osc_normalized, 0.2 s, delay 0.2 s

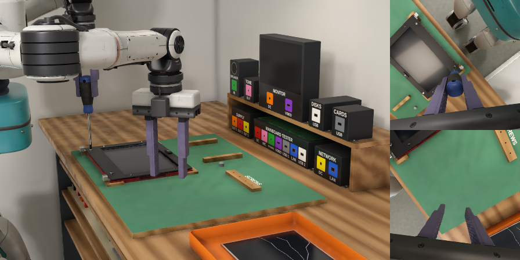R 395 -332 99, 0 0 -100, 82 -57 0, 50. L 290 117 188, 0 0 -100, -89 46 0, 31. Base. Camera 112 -1463 489, 28 93 -25, 96 -29 -2

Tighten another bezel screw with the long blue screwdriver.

[0.000, 0.000, 0.000, 0.000, 0.000, 0.000, 0.22, 0.003, -0.004, 0.000, 0.000, 0.006, -0.693, 0.99, 0.000, 0.000, 0.000]
